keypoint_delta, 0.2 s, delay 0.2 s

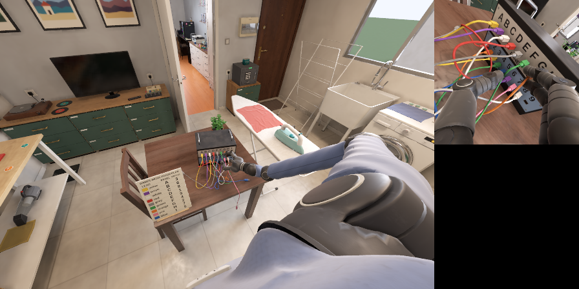R 46 864 740, -64 41 65, 46 -46 76, 38, tips 0 -18 177, 15 43 178, -15 43 178. Base. Camera 1738, 0 69 73, 100 0 0

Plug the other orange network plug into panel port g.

R498496510496505493502498505t500500501i500505500m500504500 B500500500
